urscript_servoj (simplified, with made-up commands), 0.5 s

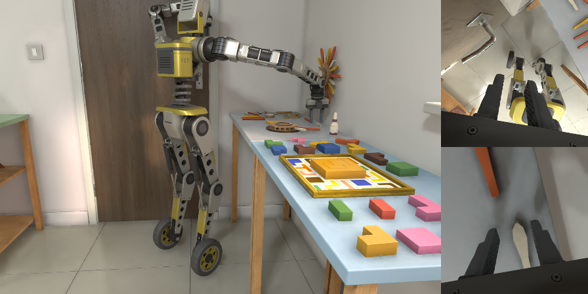R joints 72 56 -93 52 -85 62 -49, 516 -493 852, 13 2 -99, 69 -72 7, 42. L joints -13 139 50 103 -36 99 -134, 320 210 1300, 0 0 -100, 0 -100 0, 28. Torso joints 466. Base. Camera -1053 -1295 1145, 69 68 -26, 70 -71 0
right: servoj([1.2504, 0.9797, -1.6282, 0.9157, -1.4827, 1.0816, -0.8489])
right: rq_move(157)
left: servoj([-0.2310, 2.4294, 0.8709, 1.8001, -0.6349, 1.7348, -2.3352])
left: rq_move(189)
set_torso([0.466])
set_base([0.000, 0.000, 0.0000])

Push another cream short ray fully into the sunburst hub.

right: servoj([1.2341, 0.9669, -1.6263, 0.8959, -1.4772, 1.0668, -0.8590])
set_base([0.000, 0.000, 0.0004])
